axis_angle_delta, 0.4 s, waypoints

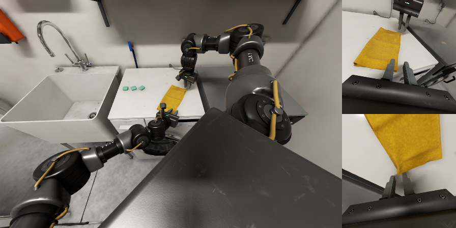R 456 -611 40, 4 -15 -99, 99 12 2, 20. L 374 -377 38, 29 -87 -41, -95 -31 0, 24. Camera 100 -56 555, 42 -45 -79, -74 -68 0

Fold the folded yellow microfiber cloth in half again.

right position: 1.3 0.8 0.1; rotation: 0.11 -0.04 -0.99 18.2
left position: 1.4 0.4 0.1; rotation: -0.65 0.69 -0.32 0.1; gripper: 3.0
